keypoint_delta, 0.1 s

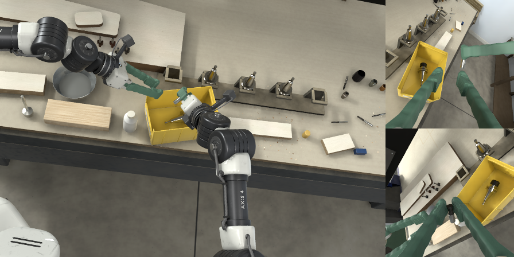R 174 1077 611, -17 65 74, 75 57 -33, 10. L 85 1080 627, 83 56 0, 22 -33 -92, 28. Camera 1397, 16 89 42, 98 -18 0

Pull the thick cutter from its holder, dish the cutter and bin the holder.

R496506521508505498494495504 L506506500503494498504495498
